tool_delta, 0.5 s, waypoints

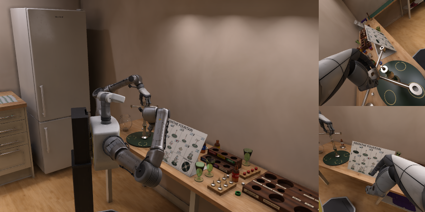R -18 660 1538, -28 90 33, 77 1 64, 22, tips 14 24 134, 16 78 135, 7 47 79, -11 43 71. L -104 691 2192, 0 100 0, -76 0 65, 32, tips 14 -25 134, 26 -73 136, 7 -74 135, -12 -47 60. Base. Camera 1782, 1 30 95, 100 -3 0

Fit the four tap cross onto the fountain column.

R500500500500500500499t500500500i500499500m500500500r500500500 L531466511501500519486t502470490i498515496m499514494r500501500 B500500500
